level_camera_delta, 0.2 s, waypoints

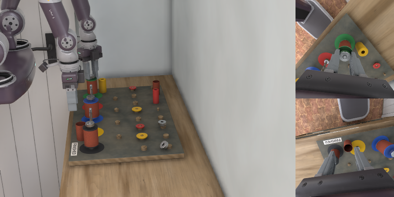R -268 636 1459, 0 100 0, -10 0 100, 52. L -253 682 1861, 0 100 0, 75 0 66, 29. Base. Camera 798, -1 39 92, 100 2 0

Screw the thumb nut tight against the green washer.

R500500500 L500500500500486500491 B500500500
